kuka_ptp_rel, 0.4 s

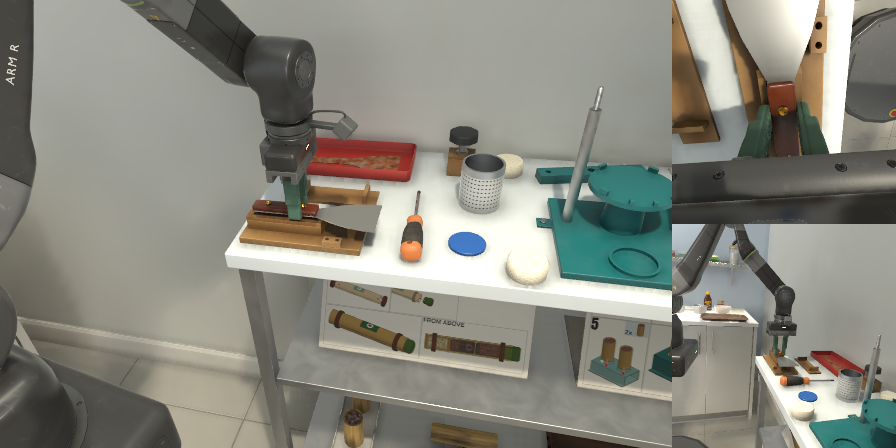R joints 5 42 92 0 46 75, 528 -107 54, 0 0 -100, -99 -16 0, 24. Torso joints 489. Base. Camera -61 -446 492, 74 34 -58, 39 -92 -5

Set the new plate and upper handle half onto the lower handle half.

PTP_REL {A1 -0.23, A2 0.24, A3 -0.39, A4 -0.38, A5 -0.07, A6 0.49}
GRIP(0.0)
